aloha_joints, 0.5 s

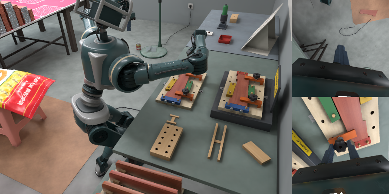R joints 99 30 -94 82 -82 91 -154, 528 -144 874, 1 1 -100, -43 90 1, 38. L joints 131 78 -103 111 -71 112 -134, 350 379 992, 0 0 -100, -17 99 0, 0. Torso joints 253. Base. Camera -348 -1082 1605, 39 70 -60, 86 -51 -3
[2.289, 1.353, -1.798, 1.942, -1.240, 1.956, -2.338, 0.00, 1.726, 0.531, -1.636, 1.431, -1.436, 1.588, -2.686, 0.34, 0.253, 0.000, 0.000, 0.000]

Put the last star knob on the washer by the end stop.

[2.289, 1.353, -1.798, 1.942, -1.240, 1.956, -2.338, 0.00, 1.698, 0.524, -1.651, 1.426, -1.456, 1.567, -2.687, 0.00, 0.253, 0.000, 0.000, 0.000]
